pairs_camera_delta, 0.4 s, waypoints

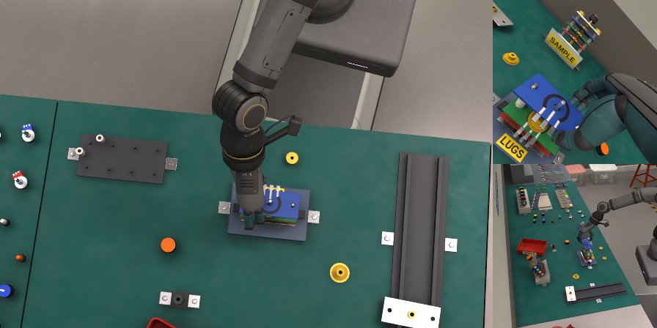R 18 62 1244, 10 22 97, -5 97 -22, 39, tips 13 13 104, 18 65 105, 4 64 105. Base. Camera 1344, -1 -21 -98

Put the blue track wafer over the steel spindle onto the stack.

position x=+1 y=-1 z=+1 rotation rx=+0.0 ry=-0.3 rz=-0.4 grip=-14 thumb thumb_x=+1 thumb_y=+11 thumb_z=-2 index index_x=+0 index_y=-7 index_z=-1 middle middle_x=+0 middle_y=-4 middle_z=-1
